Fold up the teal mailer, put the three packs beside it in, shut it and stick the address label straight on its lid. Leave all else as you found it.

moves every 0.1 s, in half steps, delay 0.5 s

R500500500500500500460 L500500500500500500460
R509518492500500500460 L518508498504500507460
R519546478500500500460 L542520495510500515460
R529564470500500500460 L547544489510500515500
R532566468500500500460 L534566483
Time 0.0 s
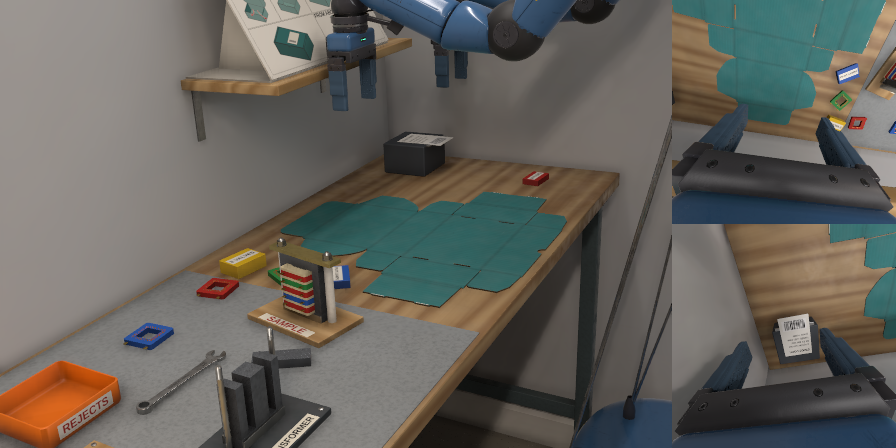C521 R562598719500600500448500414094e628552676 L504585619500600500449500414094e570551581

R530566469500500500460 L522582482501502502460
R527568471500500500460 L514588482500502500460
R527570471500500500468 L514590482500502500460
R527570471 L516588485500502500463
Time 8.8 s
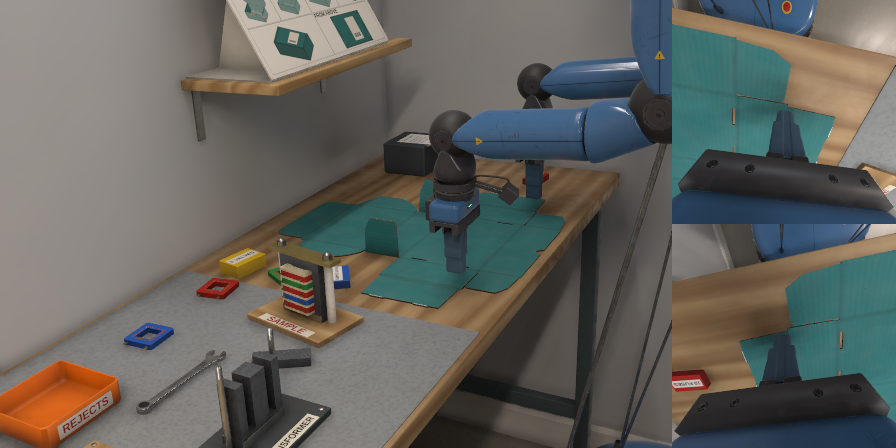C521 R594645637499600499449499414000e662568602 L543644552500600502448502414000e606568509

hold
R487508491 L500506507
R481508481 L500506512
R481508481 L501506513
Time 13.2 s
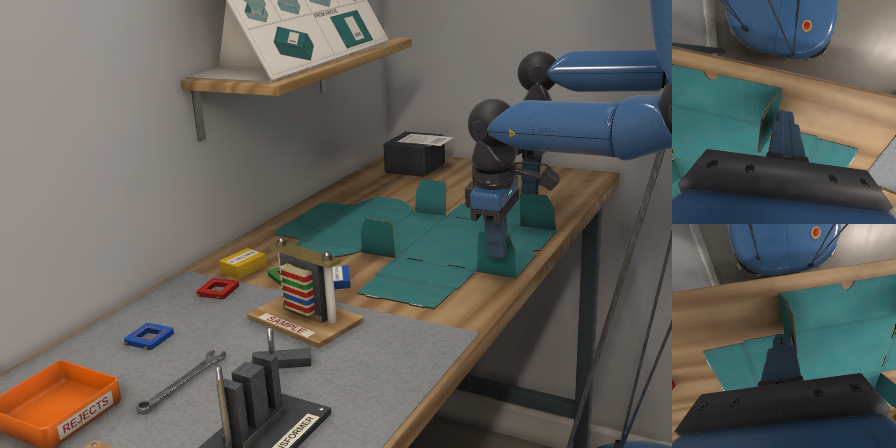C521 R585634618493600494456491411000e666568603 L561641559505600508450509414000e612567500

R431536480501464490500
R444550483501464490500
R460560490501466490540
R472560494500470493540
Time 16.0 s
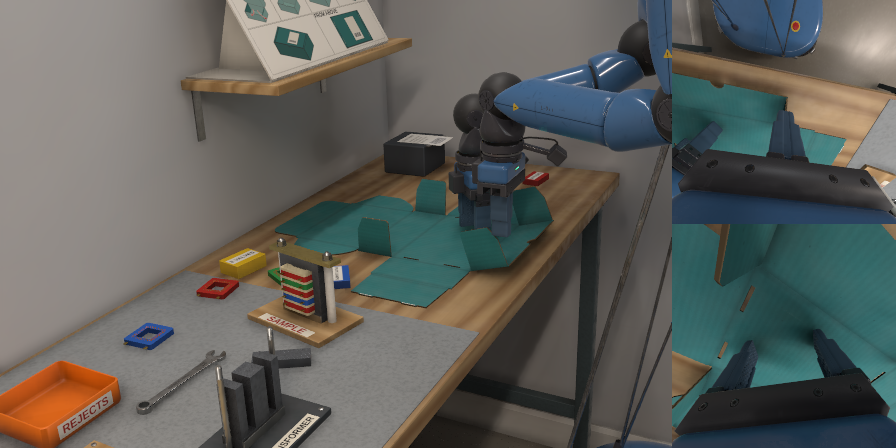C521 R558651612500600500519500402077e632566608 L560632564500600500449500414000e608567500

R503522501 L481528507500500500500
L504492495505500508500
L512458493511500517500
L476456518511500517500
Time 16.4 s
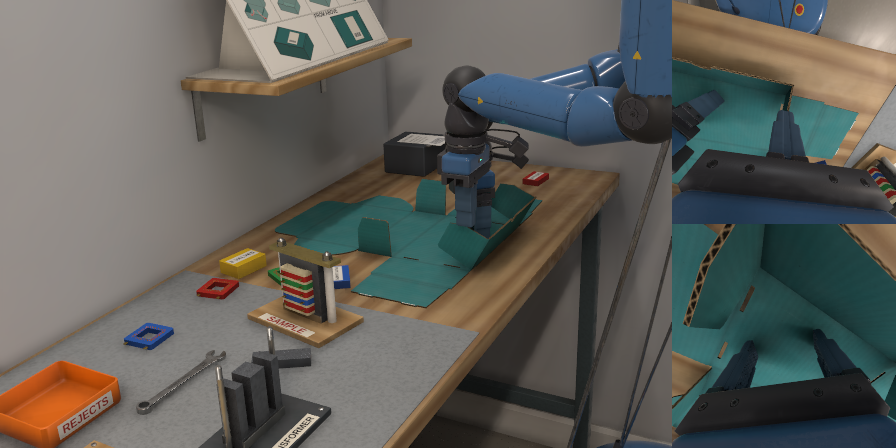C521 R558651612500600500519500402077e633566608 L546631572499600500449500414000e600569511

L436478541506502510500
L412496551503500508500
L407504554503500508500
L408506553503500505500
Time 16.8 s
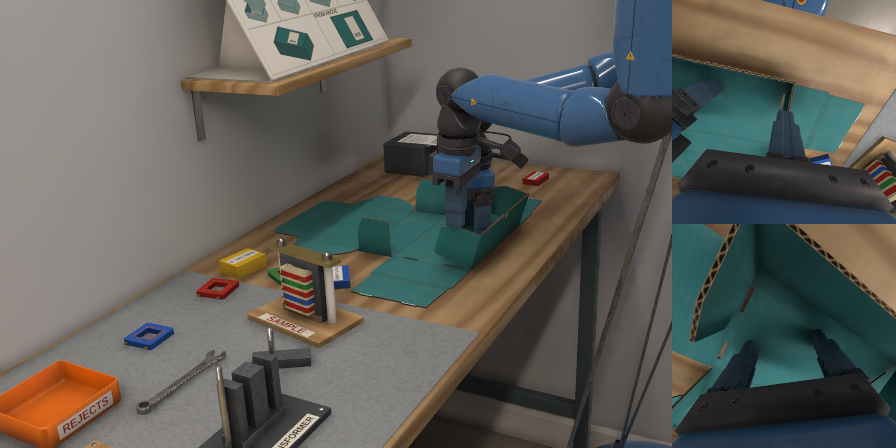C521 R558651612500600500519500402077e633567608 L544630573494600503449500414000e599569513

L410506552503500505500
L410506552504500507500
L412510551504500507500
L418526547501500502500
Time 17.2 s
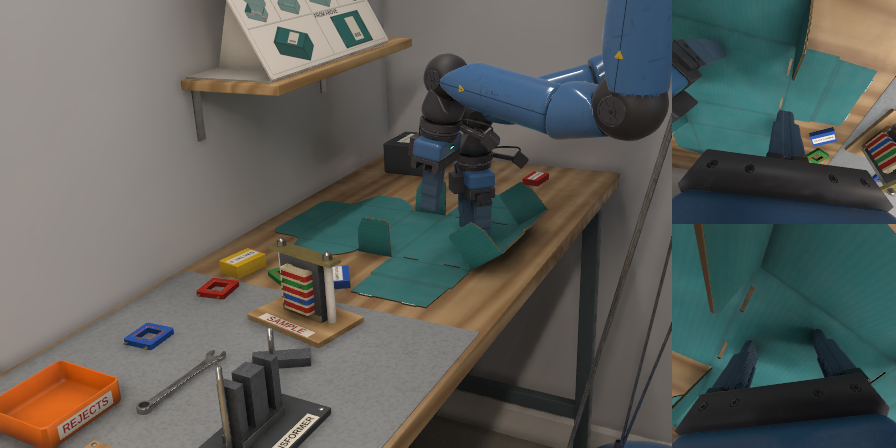C521 R558651612500600500519500402077e633567608 L531625582485599508449499414000e595569517

L430548539498500497500
L459566521493500488500
L488568503490500480500
L508536490493500485500
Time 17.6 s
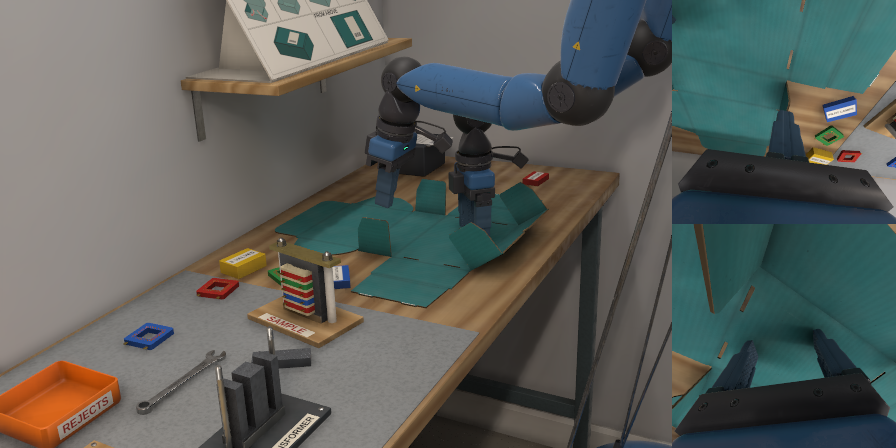C521 R558651612500600500519500402077e633567608 L511626593481598511449500414000e581566530

L525502484
L540482477500500500500
L545470474503500505500
L553472469503500508500
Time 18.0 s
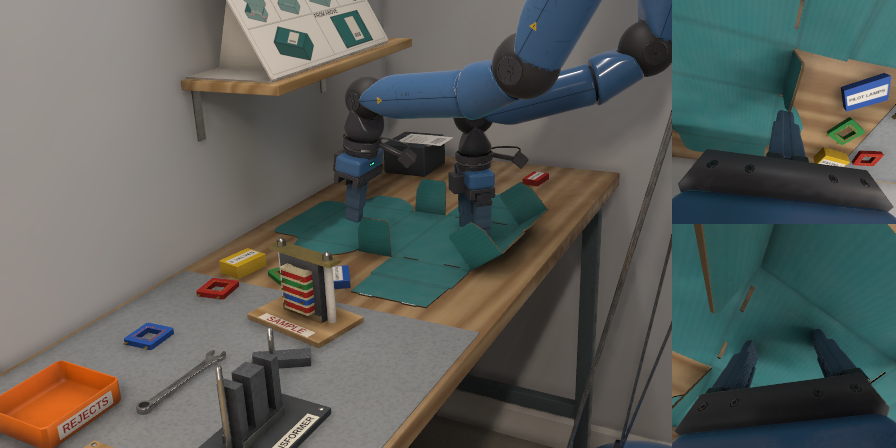C521 R558651612500600500519500402077e633567608 L499637600486599507449500414000e566558543

L559478465503500508500
L562490463505500508500
L562502463507500512500
L562514463509500514500
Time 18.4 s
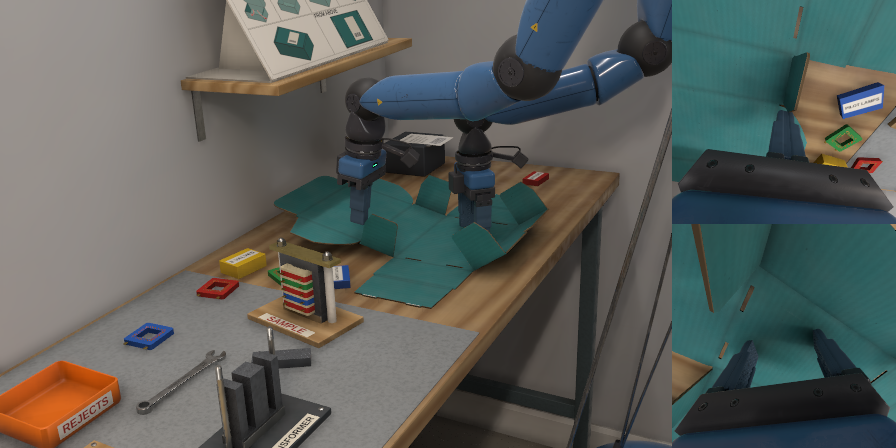C521 R558651612500600500520500402077e633567608 L503635597488599507449500414000e566559542

R503518501500498500500 L557522466507500512500
R506500501500486500500 L546528471504500507500
R510478501500470500500 L534528479502500503500
R507456500500464500500 L520520487501500502500
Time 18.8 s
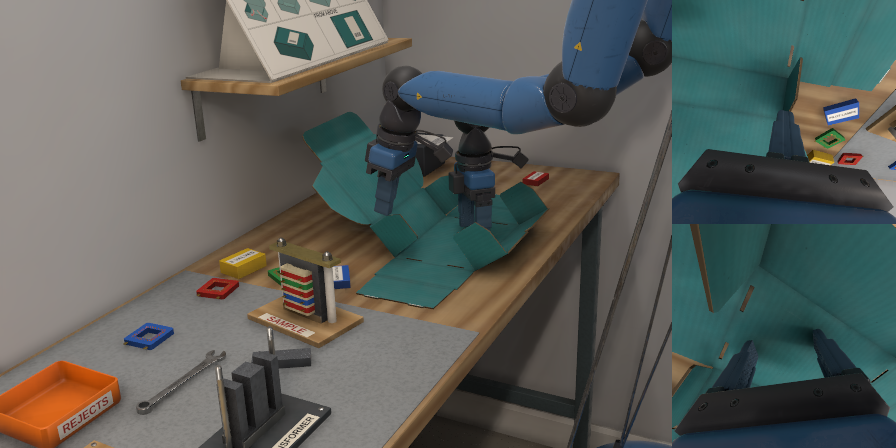C521 R558651612500600500520500402077e633567608 L515630590479597512449500414000e582566530

R507448500500464500500
R514452500500464500500 L507510496
R521458499500464500500
R528464496500464500500
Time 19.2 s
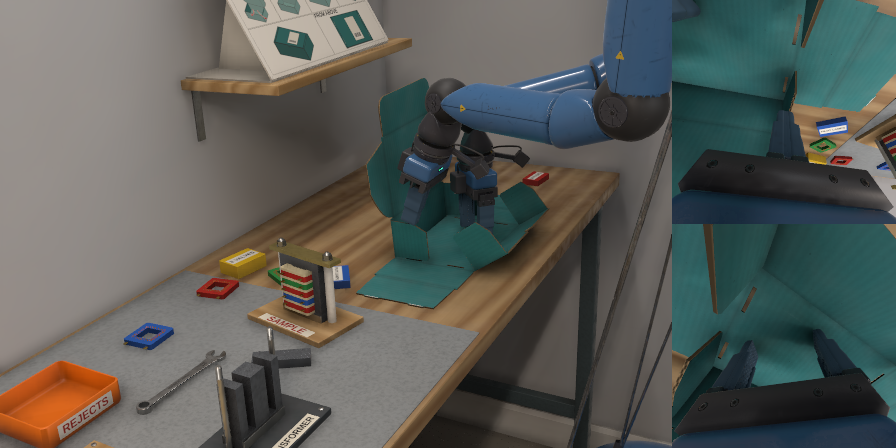C521 R559650612500600500527500404077e634567608 L525633584471594517449500414000e595569517

R535470495500464500500
R541476493500464500500
R545480493499464498500
R547484496499464498500
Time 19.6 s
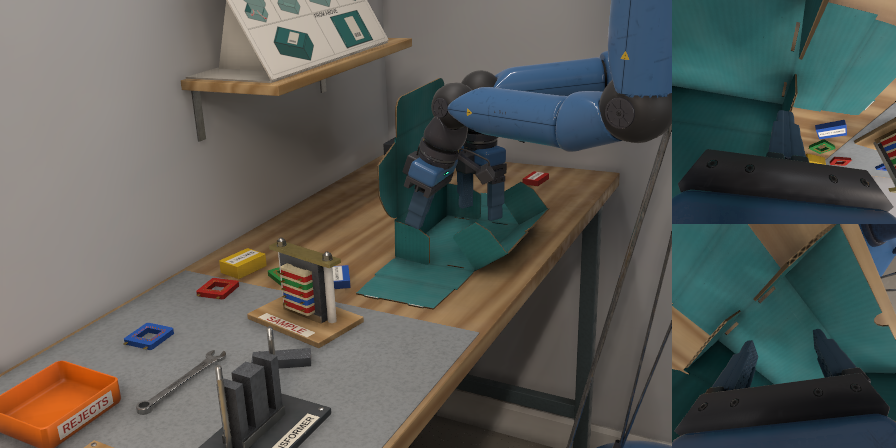C521 R561639612500600500552500415077e639568607 L526634584470594518449500414000e597569514

R546486506502468499500
R549490533502478499500
R550494553500490500500
R535498540
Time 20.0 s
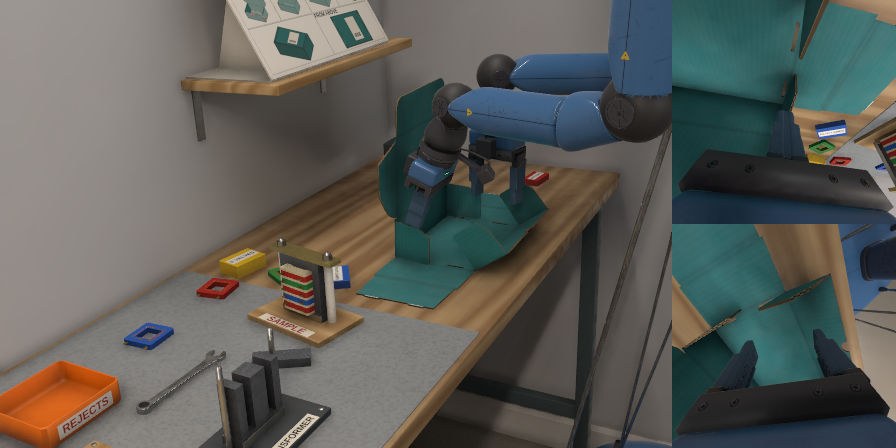C521 R569633611499600500574500432077e648569607 L526634584469594518449500414000e597569514

hold
R499502503
L507510496
R496502500
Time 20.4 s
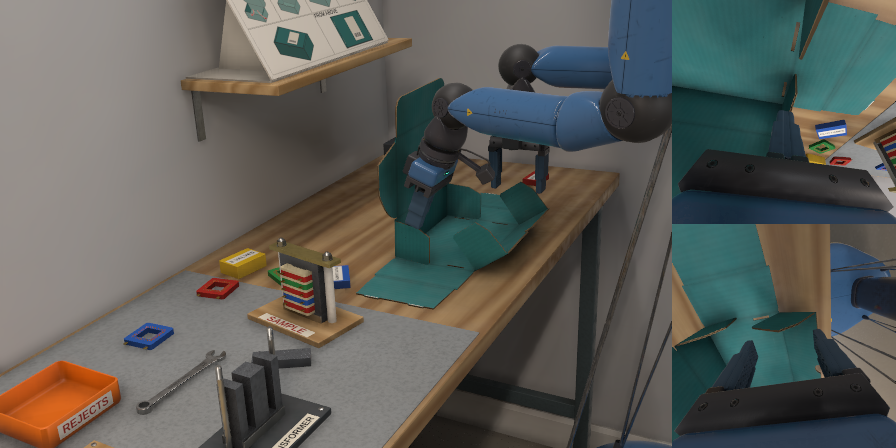C521 R580630615500600500586500449077e658569606 L526634584469594518449500414000e597569514

R488512503
R477522508
R466512517
R456496523
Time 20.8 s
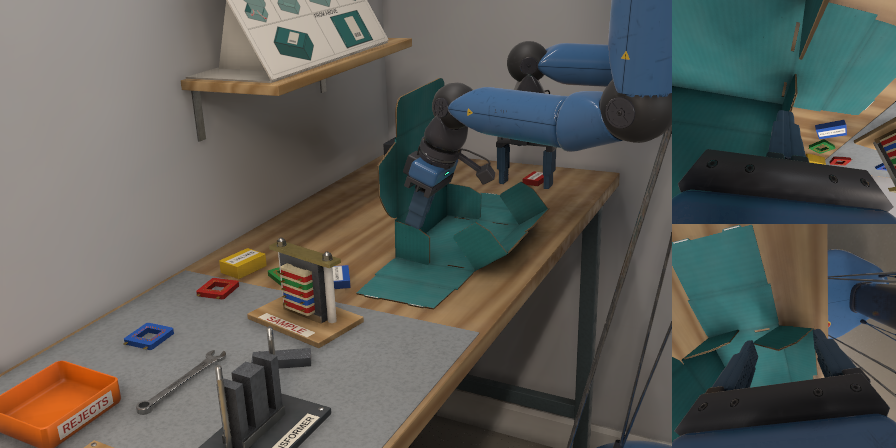C521 R583630618500600500586500449077e662568605 L526634584469594518449500414000e597569514

R450492529
R447498531
R447508531
R452516528
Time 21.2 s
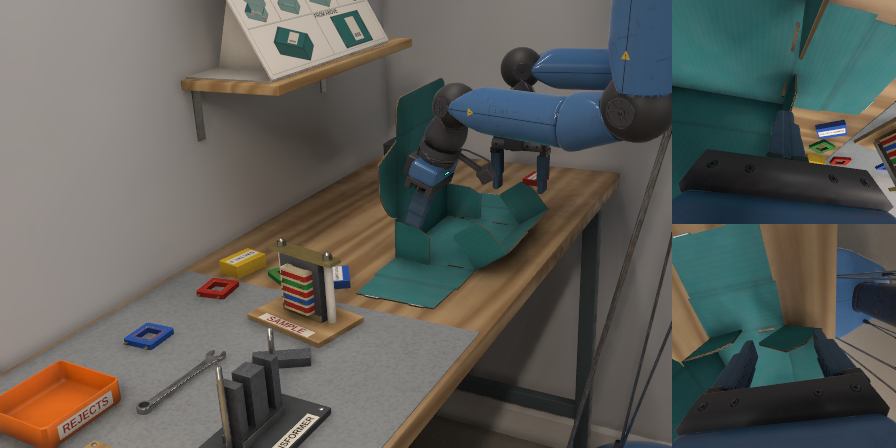C521 R580633620500600500586500449077e659569606 L526634584469594518449500414000e597569514

R468522518
R484522505501500502493 L507508496498500497536
L505500497496500493500
R497516499 L504494495494500487500
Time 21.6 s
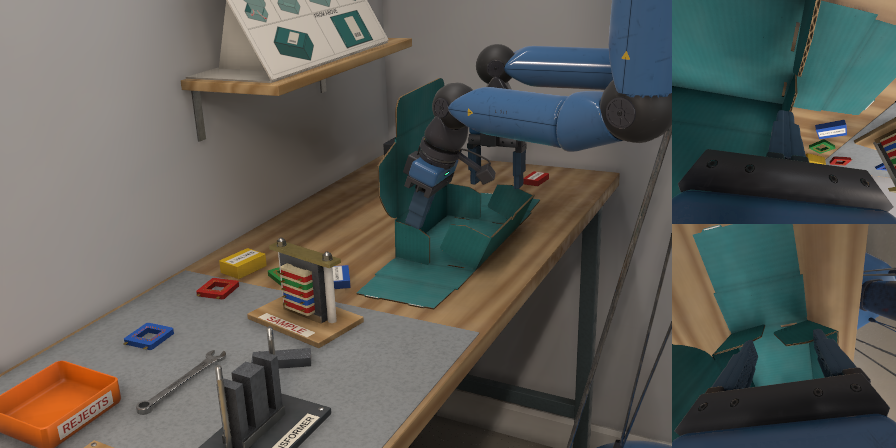C521 R569631626500600500586499449077e648569608 L526634584469593518449500414000e597569514

R499516498 L506490494493500485500
L515498490490500485500
L519528488491500486500
L517558489493500488500
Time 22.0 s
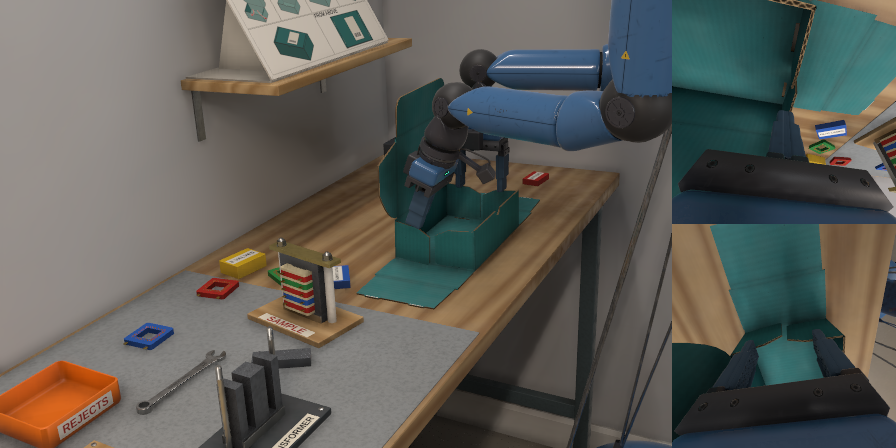C521 R563634629500600500586500449076e640568610 L527633583470594517449499414000e597569515

L516572492494500490500
L515570493496500490464
L510552496498500494500
L503530501
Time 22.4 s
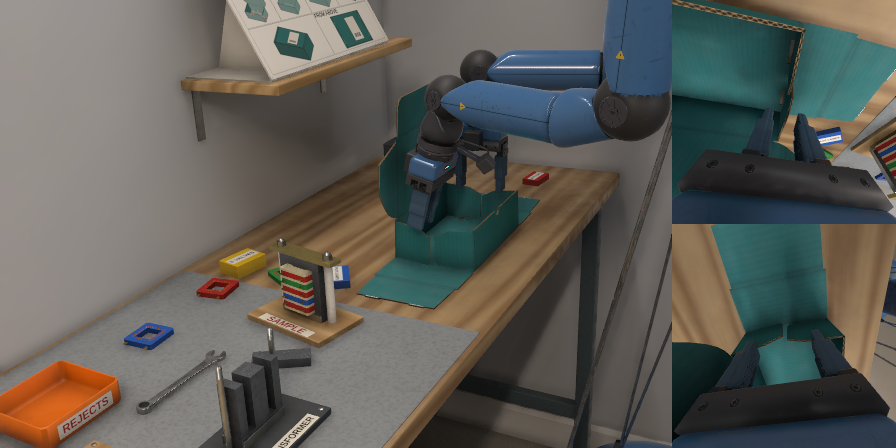C521 R563634629500600500586500449071e640568610 L530633581480597511449500414036e595569517

hold
L498504501499500498500
hold
L498504501
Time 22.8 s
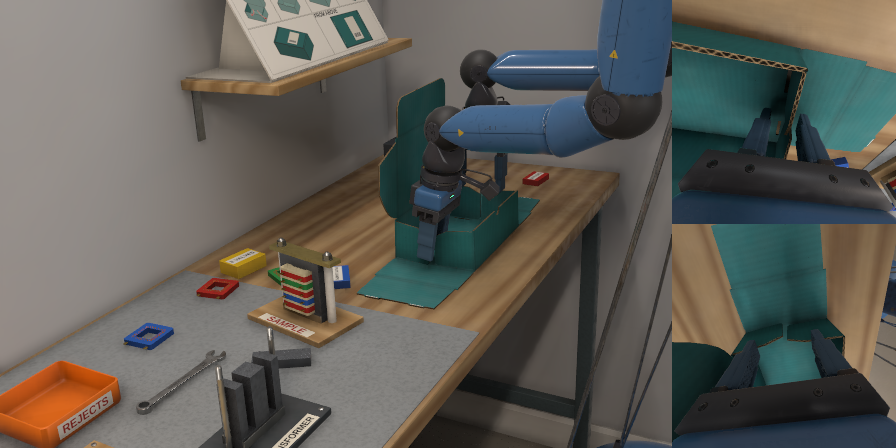C521 R563634629500600500586500449071e640568610 L533648579487599507449500414036e593569519

L498510501
R500510500499502498500 L498516501
R503488505499516498500 L498518501
R507468515498534501460
R511474529499548503460
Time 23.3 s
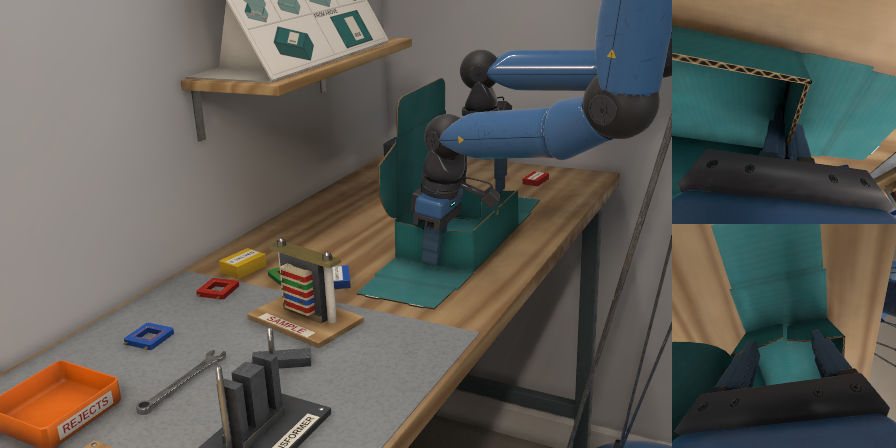C521 R563634629500600500586500449071e640568610 L534650579487599507449500414006e593569519

R516496537499554503460
R518510540498554501500
R518514543498554501500
R516514544499554503460
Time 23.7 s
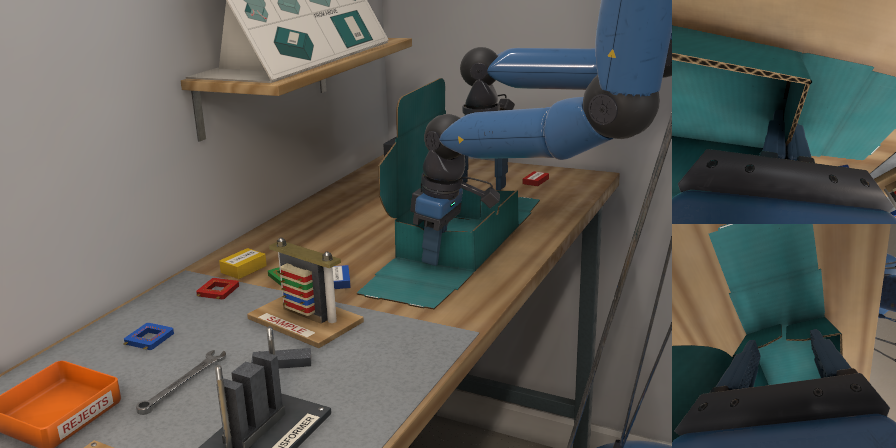C521 R564632629500600500582500442070e640568610 L534650579487599507449500414006e593569520

R518514543501554502460
R519514545501556502464
R519516545499556503500
R518516543499554503500
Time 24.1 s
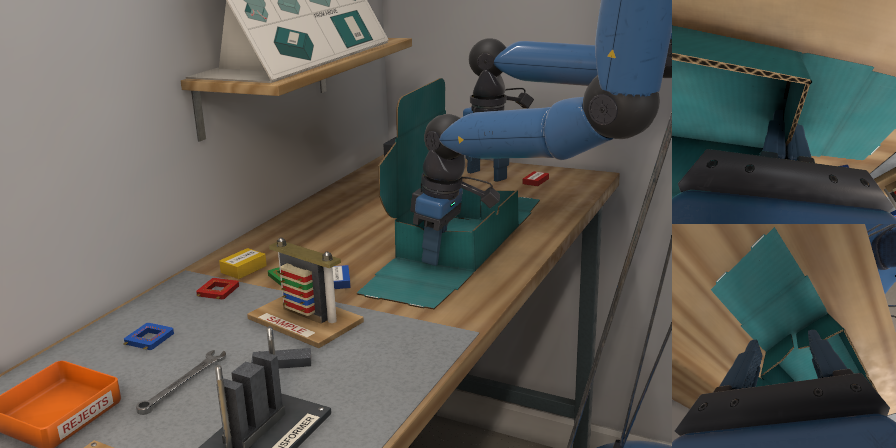C521 R568630637498600499552501415058e643568610 L534650579487599507449500414006e593569519

R518514543501554502500
R516514544501554502500
R519516545498554501500
R520522547497548499500
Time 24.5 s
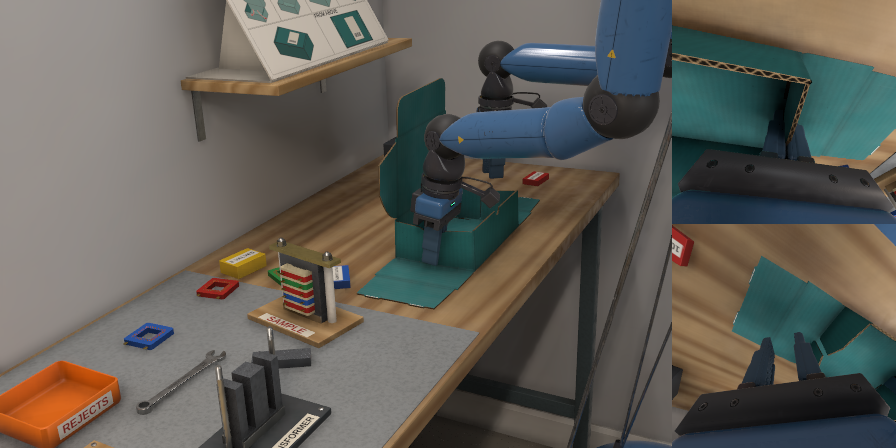C521 R573633647496600501512501401022e646568610 L534650579487599507449500414006e593569519

R521532548498540497500
R522554545497522492500
R517570539496508490500
R509558522
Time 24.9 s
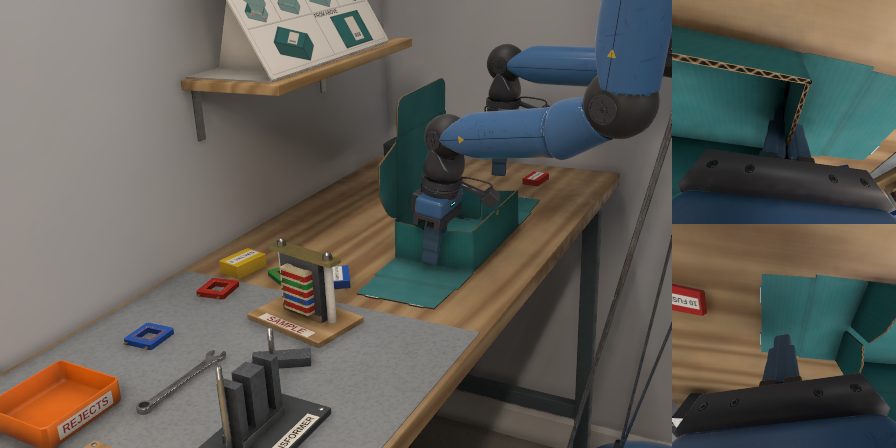C521 R578636656494600502471501404000e647569611 L534650579487599507449500414006e593569519

R503536508499498498500
R498516501
hold
hold
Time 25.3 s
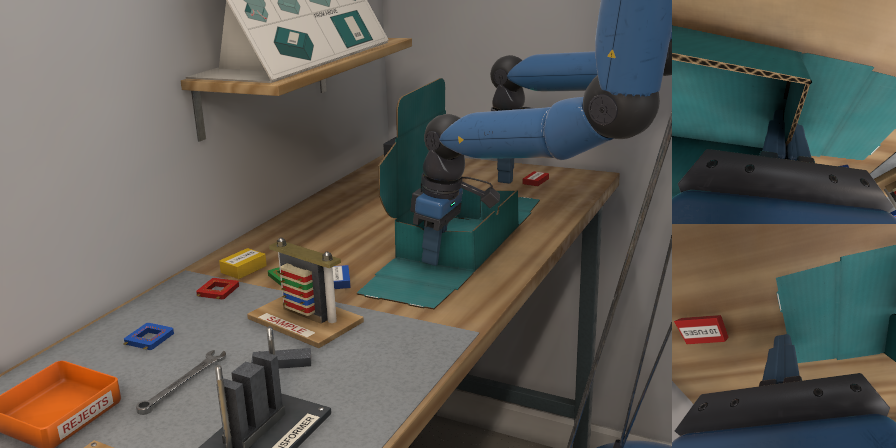C521 R583646666498600501449500414000e644568614 L534650579487599507449500414006e593569519

R491508494
R486510490
R485508488
R487508487
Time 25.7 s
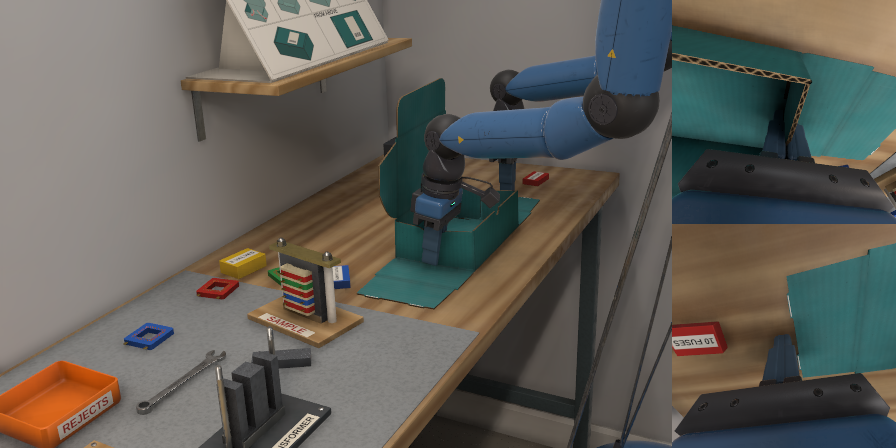C521 R584652667500600500449500414000e640567618 L534650579487599507449500414006e593569520

hold
R492504495
R493496497
R493486497
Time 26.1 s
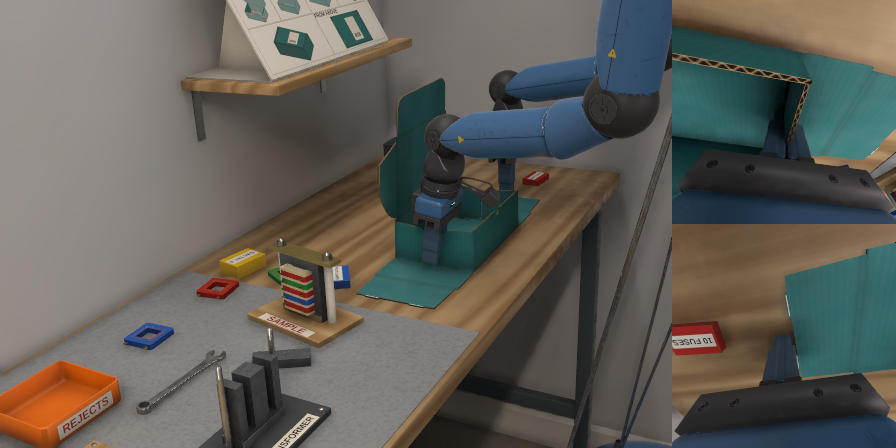C521 R584651667500600501449501414000e640567618 L534650579488599507449500414006e592569520

R493472493 L498518501
R491462489498500501500
R487458482493500504500
R481460474487500506500
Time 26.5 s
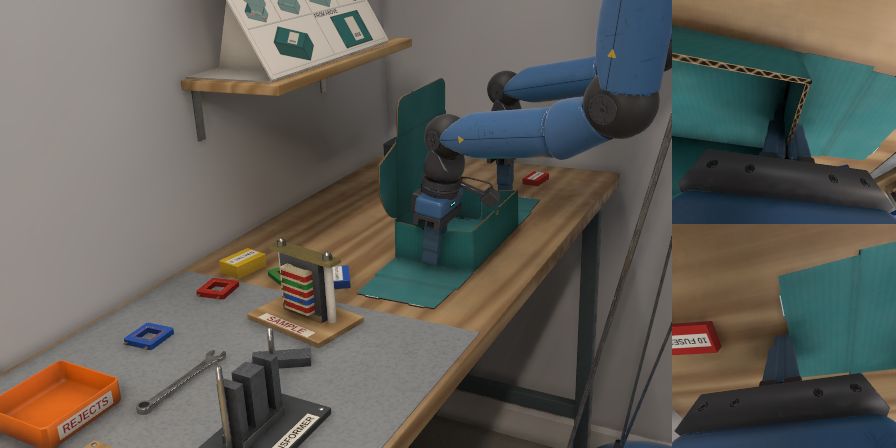C521 R583651666500600501449501414000e640567617 L534650579487599507449500414006e593569520

R477466467482500509500
R473474460475498513500
R471492457474498514500
R472512456474500514500
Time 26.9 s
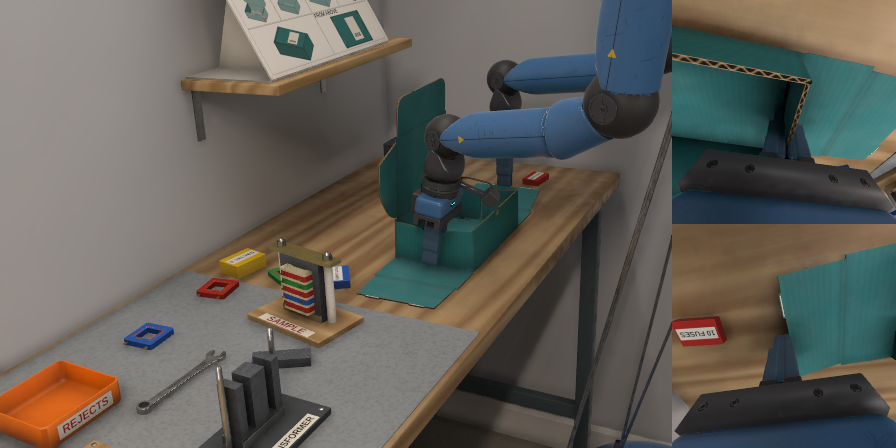C521 R582645665500600500449500414000e642568616 L534650579487599507449500414006e593569519

R476520466470500516500
R482526476470500516500
R488538484480500513500
R491548489490500506500
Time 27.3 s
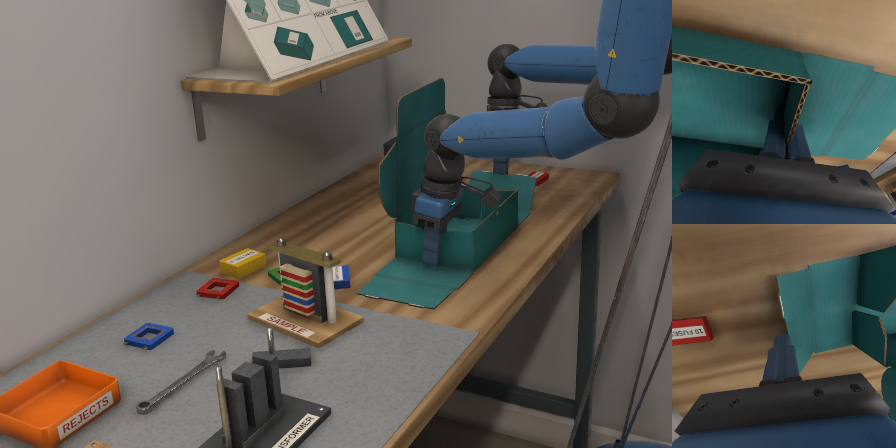C521 R578637658492599487450485415000e643568616 L534650579487599507449500414006e592569520

R494542494
R494528494
R493506493498500501500
R492488491497500502500
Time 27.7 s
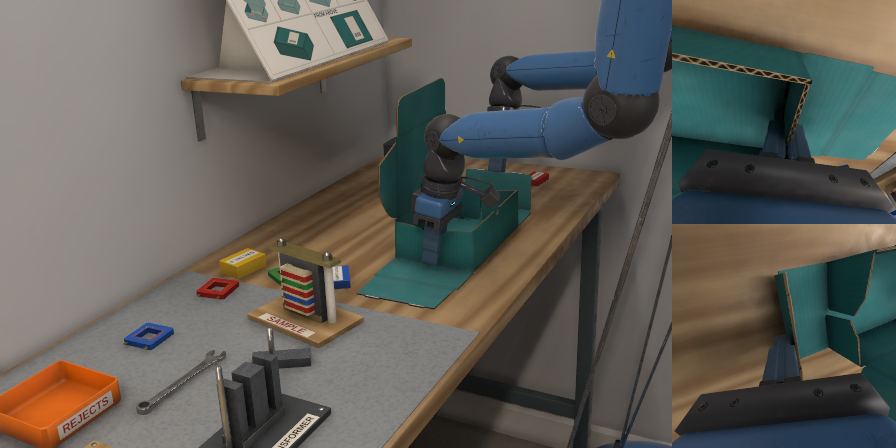C521 R574642652481593467453462420000e641567618 L534650579487599507449500414006e593569519

R491476489495500503500
R490472488492500505540
R487470482490500504540
R483468480492500505540
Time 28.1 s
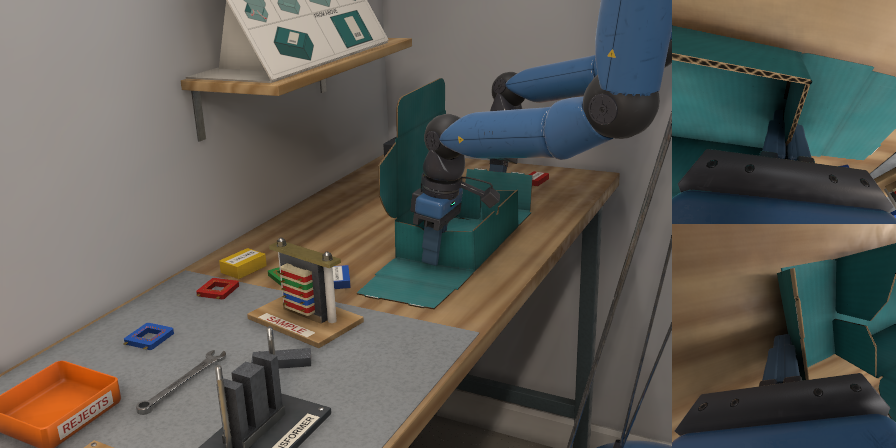C521 R574649651479591465454459421000e639567620 L534650579487599507449500414006e593569520

R479468478494502509540
R477472474497506514540
R471472466497510518530
R467472459498512523500
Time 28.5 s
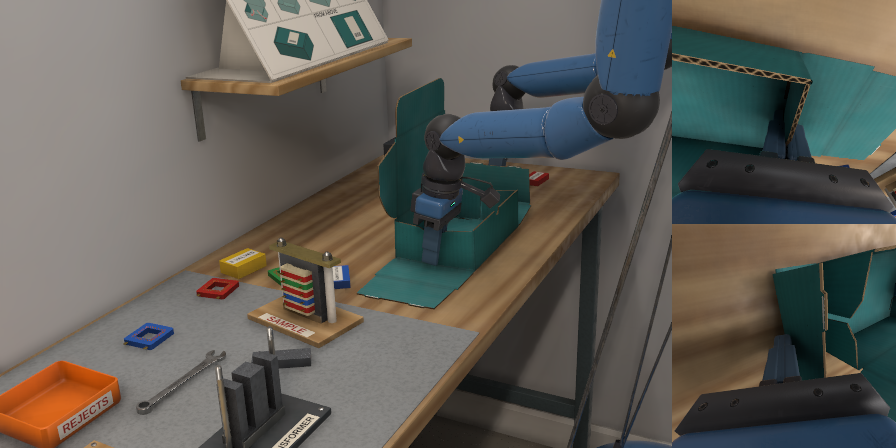C521 R573643649477589461455455423000e640567619 L534650579487599507449500414006e593569519

R463478452503512519500
R459484446507510515500
R459490446511508510500
R465498451517508504500
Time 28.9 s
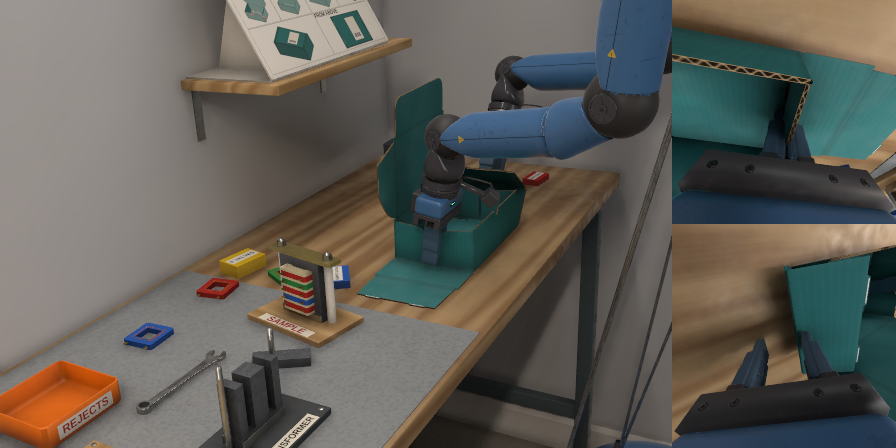C521 R569636644469585459456448426053e643568616 L534650579487599507449500414006e593569520

R474510467523508499500
R484520482531506497500
R490526492534506498500
R495532496534506498493
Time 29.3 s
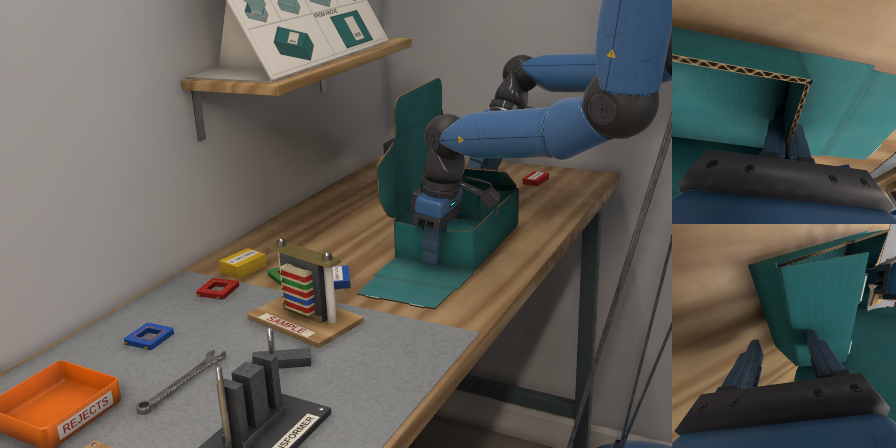C521 R561631633454582464458445428061e650569609 L534650580487599507449500414006e593569520

R498532501536504496500
R502534506535504495476
R506536513532504494500
R507532519530502495463
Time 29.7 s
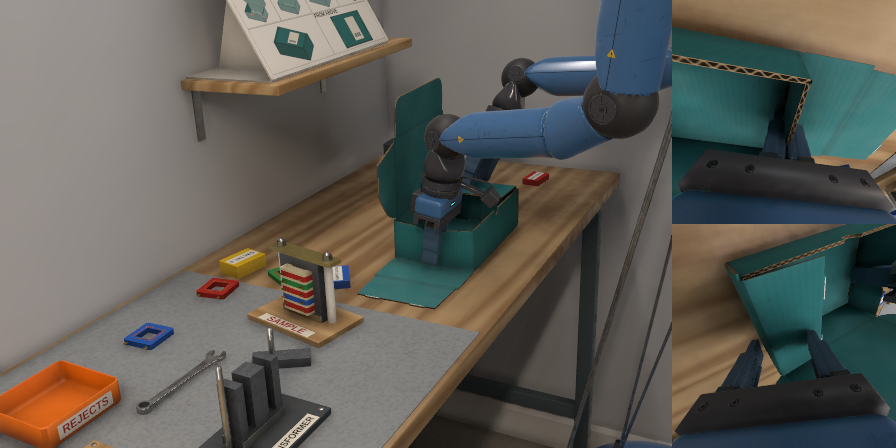C521 R557633627454587484453460421062e656569606 L534650580487599507449500414006e593569520

R509528522528500496500
R510524524524500497492
R510522524517500494500
R513522525512500493500
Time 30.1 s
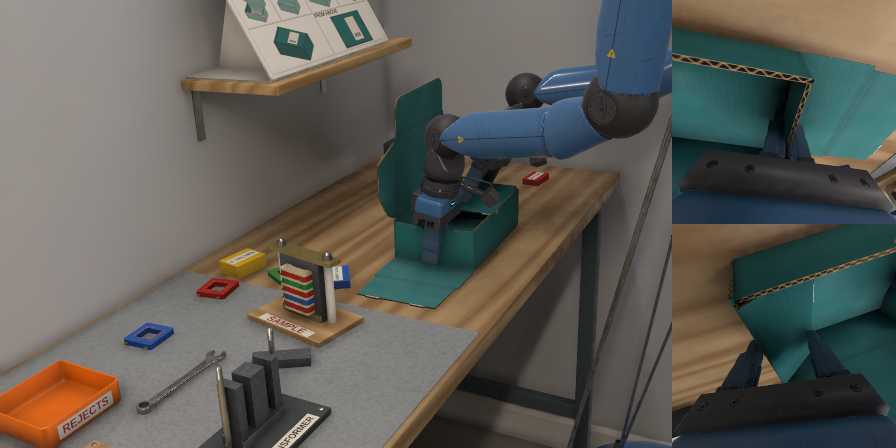C521 R557639627455589508450483415058e659569605 L534650580487599507449500414006e592569520

R510524520507500493500
R508526516
R507528515
R507530512
